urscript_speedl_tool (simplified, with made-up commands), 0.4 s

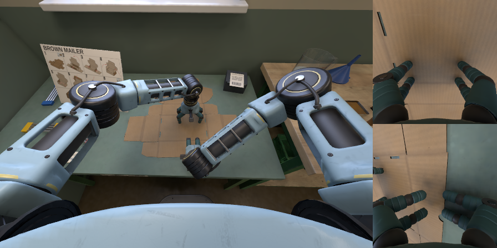R 29 578 218, -1 88 47, 3 47 -88, 24, tips 19 -21 109, 19 20 109, -19 20 109, -19 -21 109. L 17 563 397, 0 100 4, -100 0 -2, 84, tips 19 51 131, 19 -50 131, -19 -50 131, -19 50 131. Base. Head 0 57. Camera 580, 0 84 54, 100 0 0

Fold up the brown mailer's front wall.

right: speedl(in_tool([0.000, -0.008, 0.005, 0.00, 0.00, 0.00]), a=5)
right: rq_move(197)
right: set_thumb([0.000, 0.000, 0.000])
right: set_index([0.000, 0.000, 0.000])
right: set_middle([0.000, 0.003, 0.001])
right: set_ring([0.000, 0.000, 0.000])
left: speedl(in_tool([0.000, 0.000, -0.001, 0.00, -0.01, -0.01]), a=5)
left: rq_move(64)
left: set_thumb([0.000, 0.000, 0.000])
left: set_index([0.000, -0.004, 0.001])
left: set_middle([0.000, 0.000, 0.000])
left: set_ring([0.000, 0.000, 0.000])
set_base([0.000, 0.000, 0.000])
set_head([0.00, 0.00])
